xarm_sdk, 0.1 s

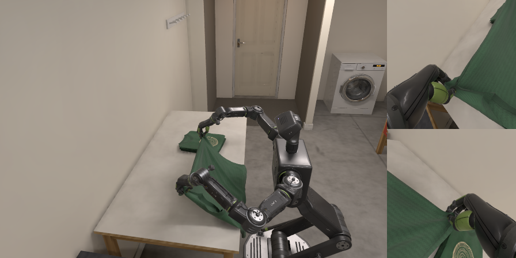R 573 -290 241, 15 2 -99, 98 10 15, 0, tips 17 50 120, 27 59 126, 4 56 124, -12 52 122, -28 54 109. L 572 265 236, 13 -9 -99, -84 53 -15, 0, tips 16 -43 122, 16 -60 125, 3 -56 125, -13 -52 122, -27 -53 109. Base. Camera 276 1284 1201, 20 -85 -49, -98 -19 -6
right.set_servo_cartesian([573.3, -289.7, 240.9, 171.5, -0.1, 95.8])
right.set_gripper_position(0)
right.move_thumb(17.2, 49.8, 120.4)
right.move_index(26.9, 58.8, 125.8)
right.move_middle(4.2, 55.6, 124.1)
right.move_ring(-12.3, 52.1, 121.8)
right.move_little(-27.6, 53.8, 109.0)
left.set_servo_cartesian([572.5, 264.9, 236.3, -171.2, -0.3, -122.1])
left.set_gripper_position(0)
left.move_thumb(15.5, -43.3, 122.0)
left.move_index(16.0, -59.5, 125.3)
left.move_middle(2.9, -55.5, 124.9)
left.move_ring(-12.9, -51.5, 121.8)
left.move_little(-27.1, -53.1, 108.8)
base.move(0.0, 0.0, 0.0)

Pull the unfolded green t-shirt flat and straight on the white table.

right.set_servo_cartesian([600.7, -289.3, 224.6, 172.5, -0.4, 95.3])
right.move_thumb(19.4, 72.6, 107.0)
right.move_index(20.0, 38.2, 116.8)
right.move_middle(4.6, 48.5, 120.6)
right.move_ring(-12.3, 52.7, 121.8)
left.set_servo_cartesian([600.0, 265.6, 220.0, -172.4, -0.3, -121.1])
left.move_thumb(19.3, -70.9, 106.9)
left.move_index(19.6, -38.7, 117.0)
left.move_middle(4.7, -46.8, 120.7)
left.move_ring(-12.9, -52.3, 121.8)
left.move_little(-27.5, -53.6, 108.9)
base.move(-0.2, 0.0, 0.0)
